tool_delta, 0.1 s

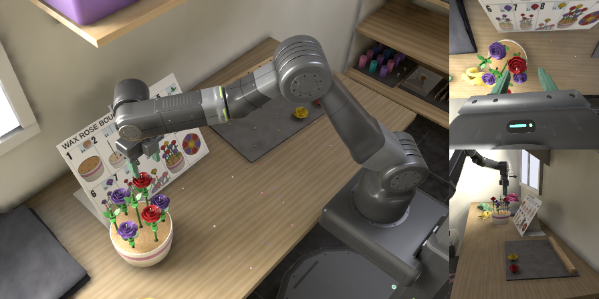R -203 892 720, 0 100 0, 65 0 76, 60. Base. Camera 1988, 0 76 65, 100 0 0

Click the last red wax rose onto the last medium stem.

R494545503500500500500 B500500500
